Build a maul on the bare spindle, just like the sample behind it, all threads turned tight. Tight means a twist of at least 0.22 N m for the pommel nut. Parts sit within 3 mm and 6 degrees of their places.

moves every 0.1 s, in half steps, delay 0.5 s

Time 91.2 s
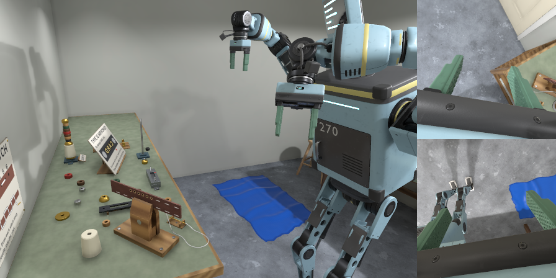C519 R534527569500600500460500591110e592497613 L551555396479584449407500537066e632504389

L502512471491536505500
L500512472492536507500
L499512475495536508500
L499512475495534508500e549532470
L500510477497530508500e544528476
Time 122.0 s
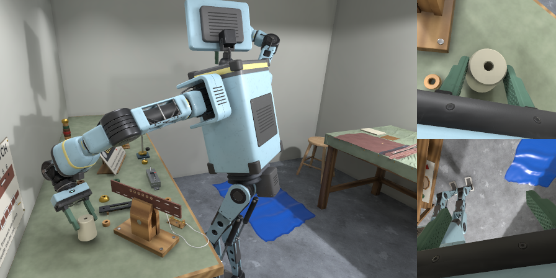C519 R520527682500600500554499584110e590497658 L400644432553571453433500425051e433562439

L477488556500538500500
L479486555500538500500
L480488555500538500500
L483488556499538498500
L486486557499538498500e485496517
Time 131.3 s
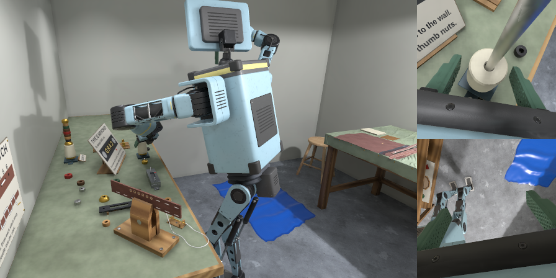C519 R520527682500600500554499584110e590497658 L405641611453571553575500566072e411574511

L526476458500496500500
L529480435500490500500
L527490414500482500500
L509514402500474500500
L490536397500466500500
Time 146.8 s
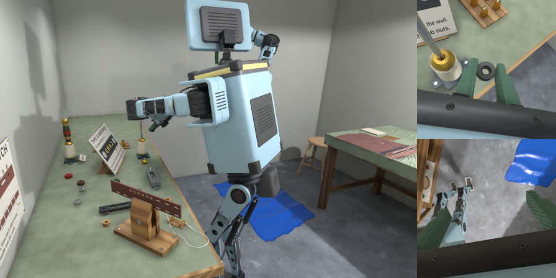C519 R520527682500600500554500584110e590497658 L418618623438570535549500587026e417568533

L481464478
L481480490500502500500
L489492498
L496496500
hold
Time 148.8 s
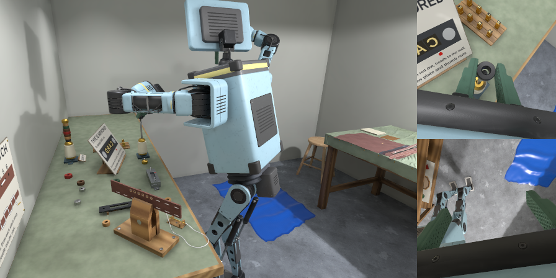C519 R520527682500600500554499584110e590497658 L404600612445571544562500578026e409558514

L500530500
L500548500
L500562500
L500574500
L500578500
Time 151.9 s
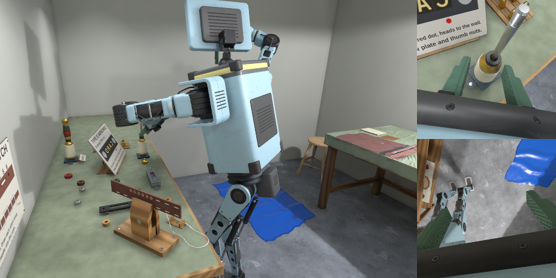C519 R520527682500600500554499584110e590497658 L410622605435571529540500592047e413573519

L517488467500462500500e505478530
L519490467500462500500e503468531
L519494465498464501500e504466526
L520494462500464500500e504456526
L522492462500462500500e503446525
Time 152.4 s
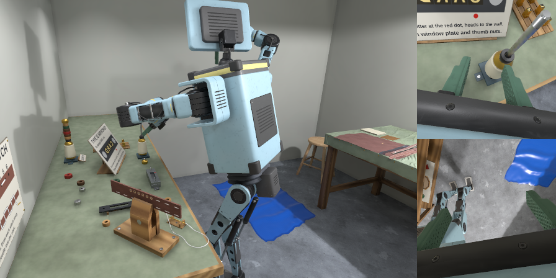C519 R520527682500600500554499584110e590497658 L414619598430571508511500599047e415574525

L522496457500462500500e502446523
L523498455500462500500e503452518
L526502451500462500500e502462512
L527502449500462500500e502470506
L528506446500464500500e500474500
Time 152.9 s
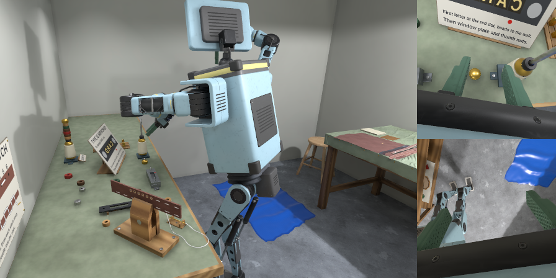C519 R520527682500600500554499584110e590497658 L420617588431571484477500597047e416563533

L529510442500464500500e499472498
L530512439500462500500e498470494
L531512436500462500500e499470492
L533514431500462500500e498470488
L533518429502462499500e498468488
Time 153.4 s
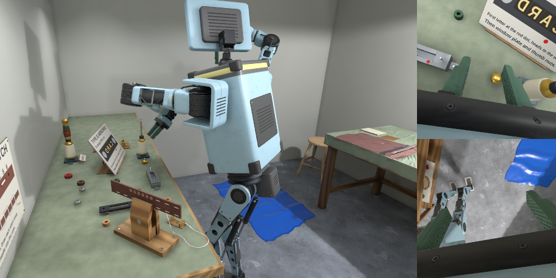C519 R520527682500600500554499584110e590497658 L426618574441571461445500583047e417553535

L534522427501464497500e497470486
L535520424499464498500e491484478
L536522422500462500500e484506463
L535526420500462500500e479520452
L535526418500462500500e478528442
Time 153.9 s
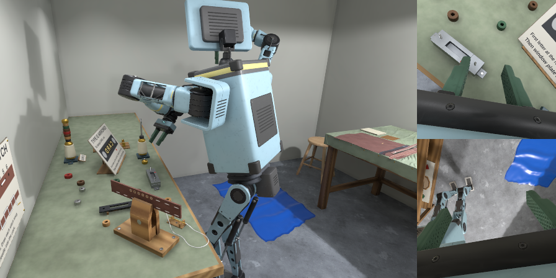C519 R520527682500600500554499584110e590497658 L435622556458571443419499559047e416545533

L536528415499462498500e477536430
L534528416499464498500e479536424
L532528417500464500500e483528423
L530528417500464500500e489524421
L527528421500462500500e495534403
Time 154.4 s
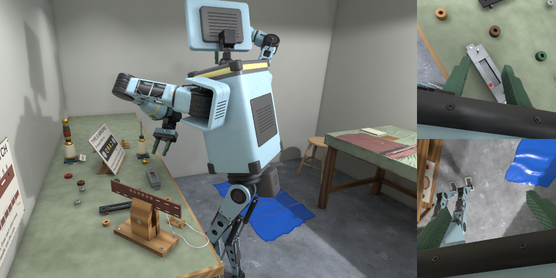C519 R520527682500600500554500584110e590497658 L444628534480571432404499527047e412546523

L526528423500462500500e502540388
L522528425500464500500e510542382
L516526436500468500500e517536390
L512526448500474500500e523532405
L507522463500482500500e524526429
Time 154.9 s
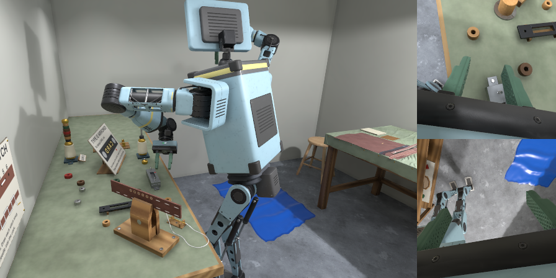C519 R520527682500600500554500584110e590497658 L453635511505571429400500493047e408555500

L505520474500490500500e516518457
L501512487500494500500
hold
hold
hold
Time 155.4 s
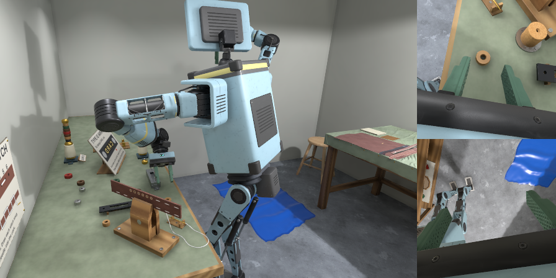C519 R520527681500600500554500584110e590497658 L457642495524571433406500466047e412564473

L509524490
L517548478e512542487
L516554475e516546481
L510546477e515536483
L505532485e512524487
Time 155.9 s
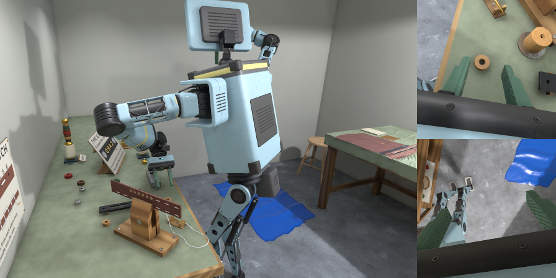C519 R520527682500600500554500584110e590497658 L457644494526571434407500463047e413565470

L505520490e511518489
L500510496e506508493
L501506497
hold
hold
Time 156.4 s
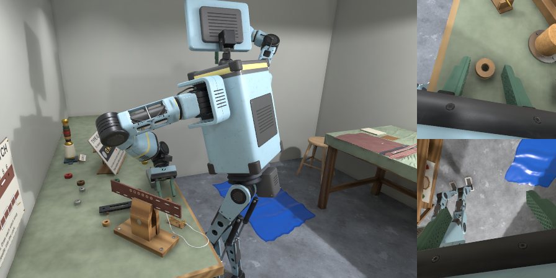C519 R520527681500600500554499584110e589498658 L460656488526570434407500463047e417575467

L500500500500502500470
hold
L500500500500500500500
hold
hold
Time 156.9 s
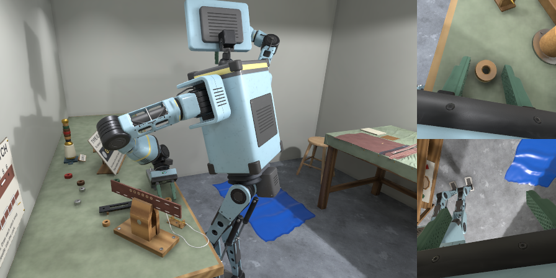C519 R520527682500600500554499584110e590497658 L461657488526571434407500463047e417576466

hold
L492490507500506500500
L484482513500514500500
L476478520501522502500
L468478528501528502500
L462476536500532500500
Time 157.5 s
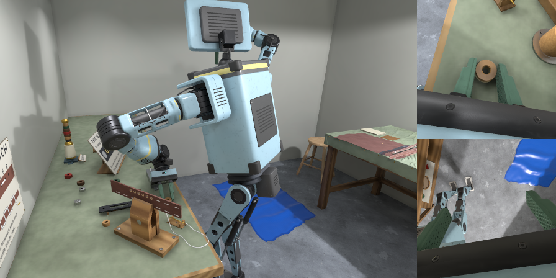C519 R520527682500600500554499584110e590497658 L461657488526571434407500464029e417576466

L459476539500536500500
L458476540502538499500
L458476540502538499500
L458476542500538500500e487482550
L459478544500538500500e487480550
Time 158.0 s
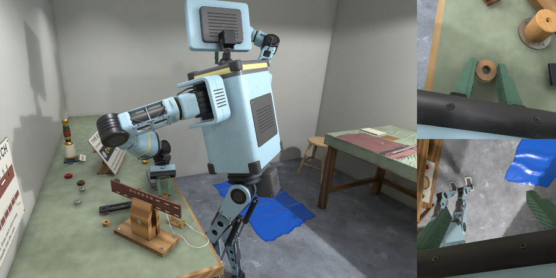C519 R520527682500600500554499584110e590497658 L455652493513571431402499481029e414574473

L460478546500538500500e490480545
L461478547500538500500e491480542
L460476552502538499500e493476542
L462476551500538500500
L465474552500538500500e493466543
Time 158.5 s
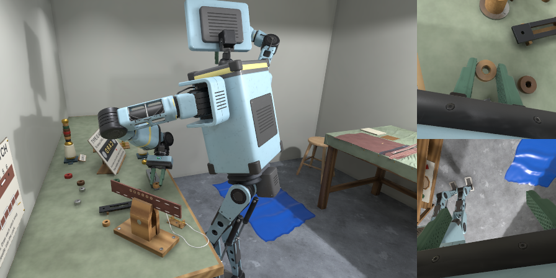C519 R520527681500600501554499584110e590497658 L443646504488572432401500517029e410570486

L465472554500538500500e494448552
L467470558500538500500e497448548
L467470560500538500500e500460539
L468470562500536500500e501466530
L471470563500536500500e502466527
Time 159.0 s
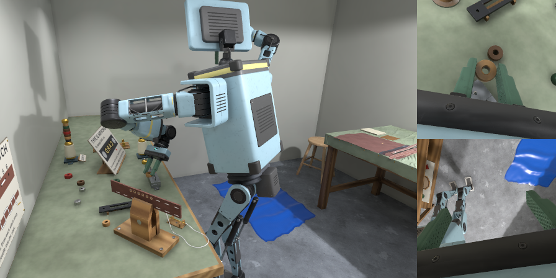C519 R520527682500600500554499584110e590497658 L433640518465572441414500551029e408563498

L474466566500538500500e504462526
L477466567500538500500e505462524
L477466567501538502500e506462521
L477466569501538502500
L482466569500538500500
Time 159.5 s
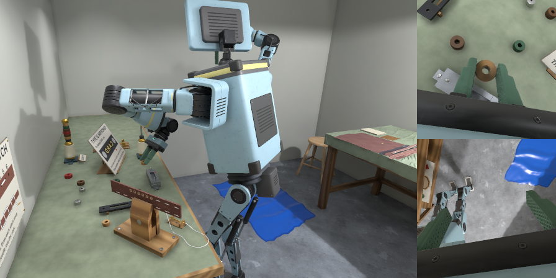C519 R520527682500600500554499584110e590497658 L424631534447572456437500578029e408552508

L484464570500538500500
L486462570501538502500
L488462569501538502500e506476504
L493464569500538500500e504480500
L493464569500538500500
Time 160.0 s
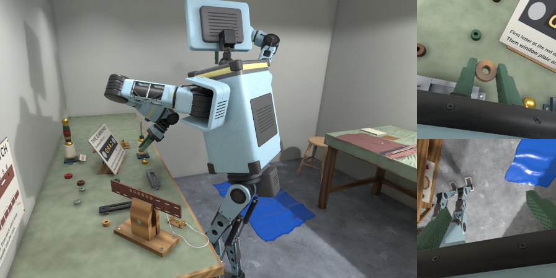C519 R520527682500600500554499584110e590497658 L418622552434572478468500595029e410542514

L494464569500538500500
L497464570501538502500
L497464570501538502500
L497462570500538500500
L499464569500538500500
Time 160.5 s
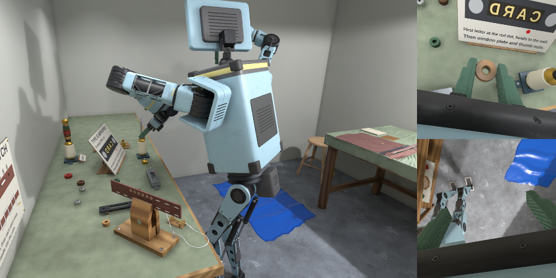C519 R520527682500600500554499584110e590497658 L415612572430572503504500600029e412535516

L498466567502538499500
L498470561502534499500
L497474553501528502500
L496484540501520502500
L494490528502512499500
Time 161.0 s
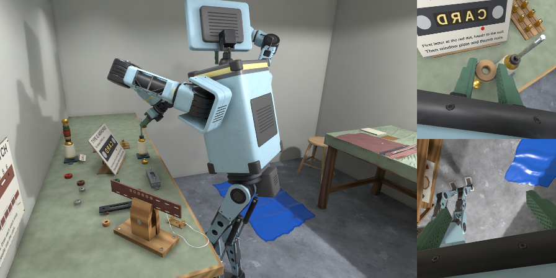C519 R520527682500600500554499584110e590497658 L414602591435571527539501592029e414528516

L495496515502506499500e503492501
L498500505500502500500e503492503
Le500498500
hold
hold
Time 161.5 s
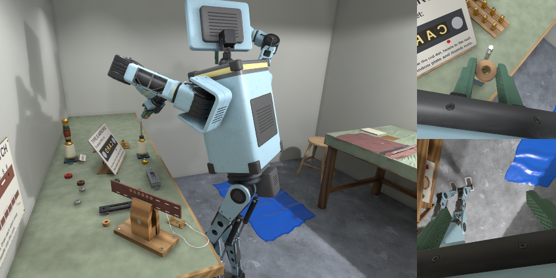C519 R520527682500600500554499584110e590497658 L413596605444570543561500579029e414526516

hold
L486502508
L472504517
L466508522
L467510519
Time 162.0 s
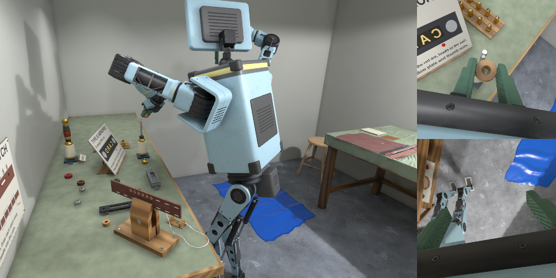C519 R520527682500600500554499584110e590497658 L413596606445570544563500578029e415526516

L477510513
L488508507
L495510504
L499512503
L499514503
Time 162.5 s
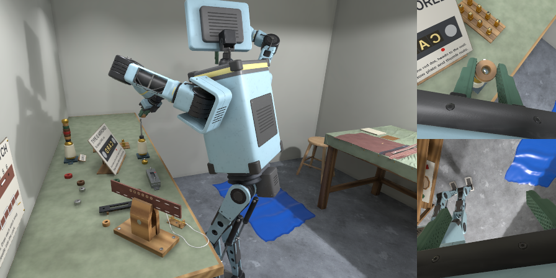C519 R520527682500600500554499584110e590497658 L407597610445571544562500578029e414528518

L498514501
L500508500
hold
hold
L500518500
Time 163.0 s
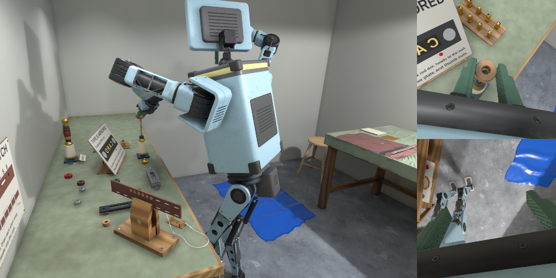C519 R520527682500600500554499584110e590497658 L405600611445570544563500578029e414530519

L499538498
L499562498
L500574500
L500574500
L500564500
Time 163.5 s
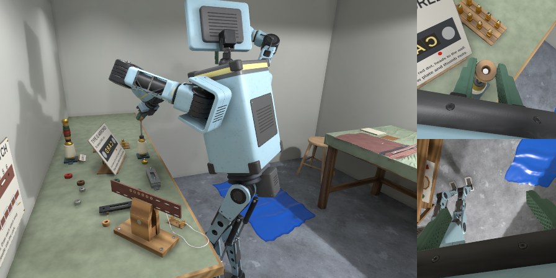C519 R520527682500600500554499584110e590497658 L405601611444570544563500578029e414532519

L500546500e501524513
L500528500
L500516500
L500510500499500498518
hold
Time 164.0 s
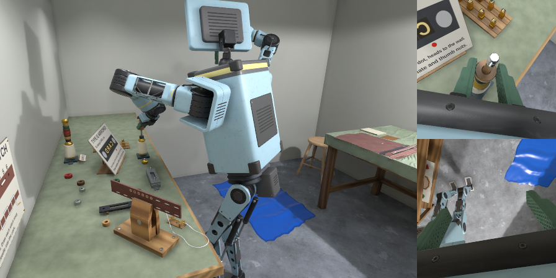C519 R520527682500600500554499584110e590497658 L405619611445571544562500578029e412544523

L500500500500500500500
hold
hold
hold
L505496496
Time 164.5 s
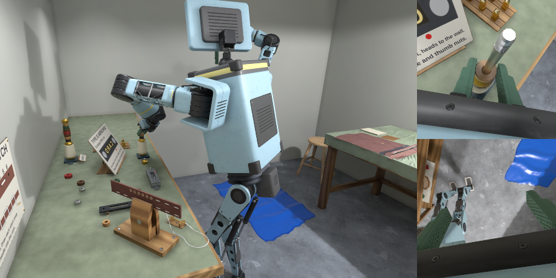C519 R520527682500600500554499584110e590497658 L405625611445571544563500578042e412546524

L511492489
L516486485500498500500
L520482479500496500500
L524480469500492500500
L527480459497486499503
L528484444497476497500
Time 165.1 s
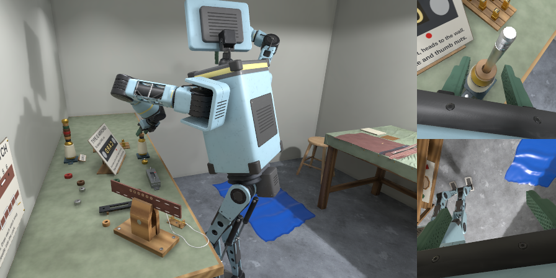C519 R520527682500600500554499584110e590497658 L406624610445571544563500578047e412545524

L524488435499468496500
L516498431498464494500
L509506434498462494500
L505512436498462494500
L501514437498462494500e497508493
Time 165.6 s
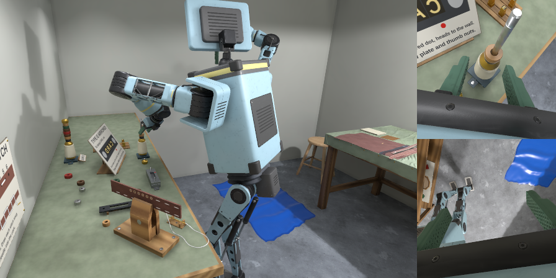C519 R520527682500600500554500584110e590497658 L412619600441572537553500585050e412542521

L501518435498462494500
L501520431497462493500
L504522428499462492500
L505520423502462493500
L507522418502462493500
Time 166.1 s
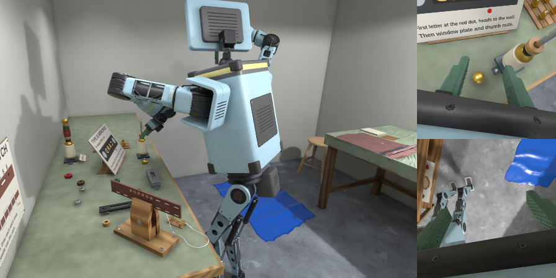C519 R520527682500600500554500584110e590497658 L415620582436575514521499598050e411543518

L509524417501462491500
L511524417501462491500
L512522416502462493500e497514448
L513520422502464493500
L512520427503462492500
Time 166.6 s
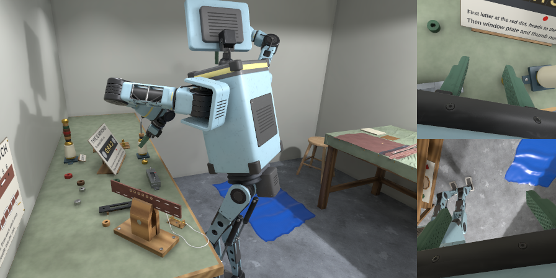C519 R520527682500600500554500584110e590497658 L415626562440580492485499599050e409549509

L512520431503462492500
L511518434504462494500
L512516437504464494500
L513516439504462494500
L512516444505462496500
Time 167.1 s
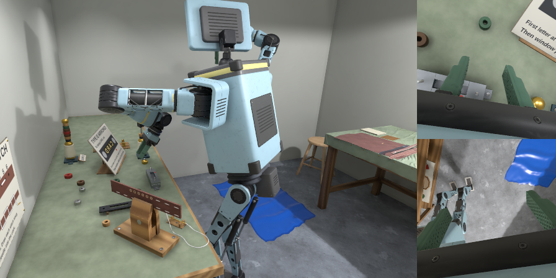C519 R520527682500600500554500584110e590497658 L418632540453584474452500588050e408553494

L511516446505462496500
L511516446505462496500
L512518448505464496500e517502449
L510518455504468499500
L507516463504472499500
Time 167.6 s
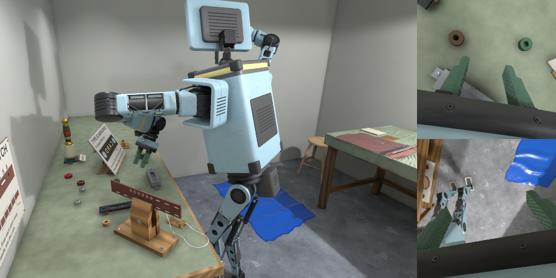C519 R520527682500600500554500584110e590497658 L421636523469588464424500565050e410557478

L506514472504480499500
L504514481502488499500
L501510491500494500500
hold
L500500500
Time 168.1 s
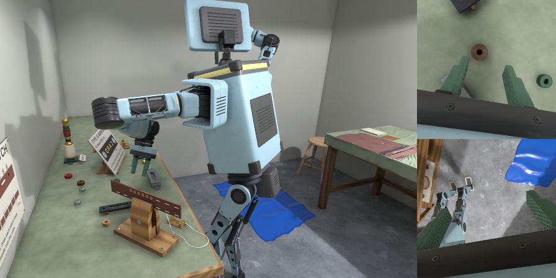C519 R520527682500600500554500584110e590498658 L424641510484590460407500538050e415559464

hold
L500504500
L498526494
L498550490
L499556486
L497548486
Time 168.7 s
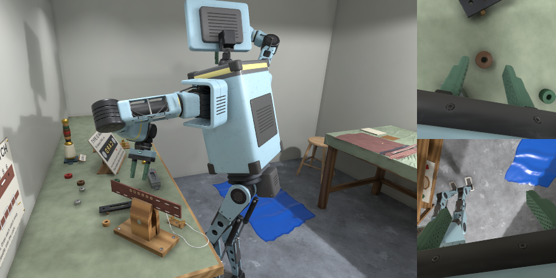C519 R520527682500600500554500584110e590497658 L425643508486590460405500532050e416560462

L497534493
L499522496
L499512498
L499506498
hold
